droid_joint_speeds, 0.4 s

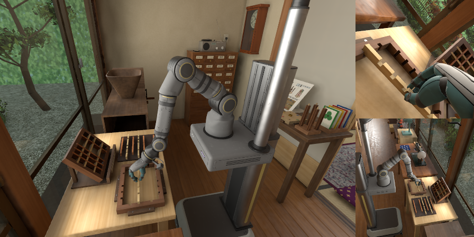R joints -9 46 4 122 26 -27 -17, 467 76 41, 0 -5 -100, 100 0 0, 6, tips 13 29 104, 18 47 105, 3 47 106. Torso joints 567. Base. Camera 424 675 649, -20 -87 -45, -98 21 2

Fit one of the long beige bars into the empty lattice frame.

[0.00, 0.03, 0.00, -0.02, 0.00, -0.02, 0.01, 0.98, 0.000, 0.000, 0.000, 0.000, 0.000, 0.000, 0.000, 0.000, 0.000, 0.000, 0.000, 0.000, 0.000]
